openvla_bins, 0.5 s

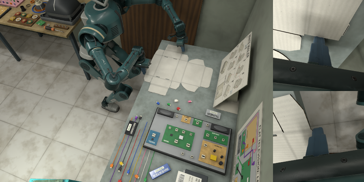R 57 -134 1505, 24 61 76, -91 -14 39, 0. L 358 -315 1593, 30 62 72, 35 -78 52, 0. Base. Camera 1876, -7 -58 -81

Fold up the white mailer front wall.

128 128 128 128 128 128 0 101 134 78 134 118 134 116 128 128 128
